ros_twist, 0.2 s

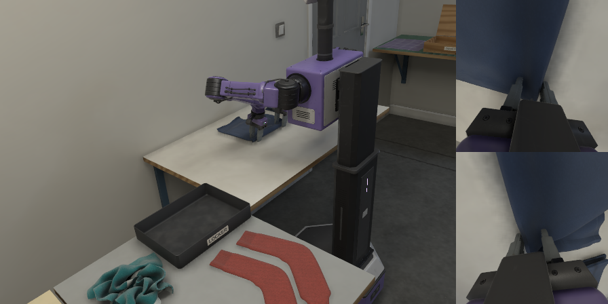R 407 -152 17, 19 -1 -98, 98 -1 19, 38. L 410 54 18, 19 0 -98, -98 1 -19, 39. Base. Camera -802 1428 900, 64 -62 -46, -73 -68 -10

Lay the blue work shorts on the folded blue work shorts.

right_twist: {linear: {x: 0.011, y: 0.001, z: 0.000}, angular: {x: -0.02, y: -0.20, z: 0.00}}
right_gripper: {position: 0.028}
left_twist: {linear: {x: 0.012, y: -0.001, z: 0.000}, angular: {x: 0.00, y: -0.16, z: 0.00}}
left_gripper: {position: 0.028}
cmd_vel: {linear: {x: 0.000, y: 0.000}, angular: {z: 0.00}}
